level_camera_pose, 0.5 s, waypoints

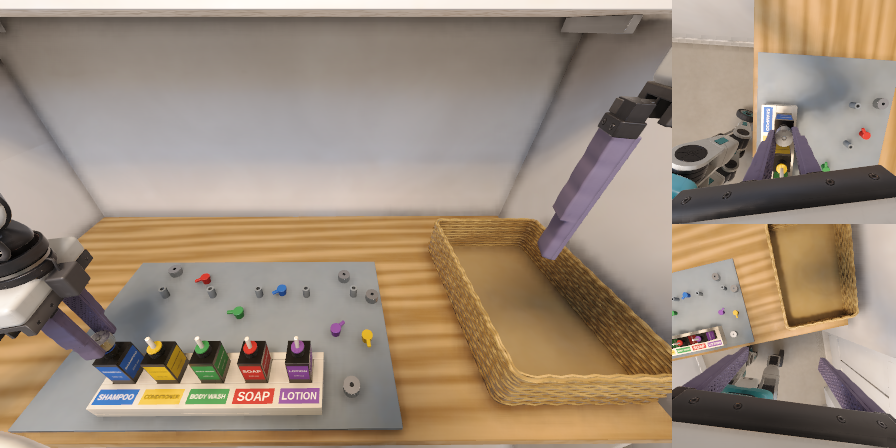R 277 170 169, 0 100 0, 94 0 -34, 128. L -384 405 222, 0 100 1, -21 -1 98, 29. Base. Head 20 37. Camera 562, 0 60 80, 100 0 0
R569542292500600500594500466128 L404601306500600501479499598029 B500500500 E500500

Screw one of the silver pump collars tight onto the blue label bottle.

L404606305500600500482500598021
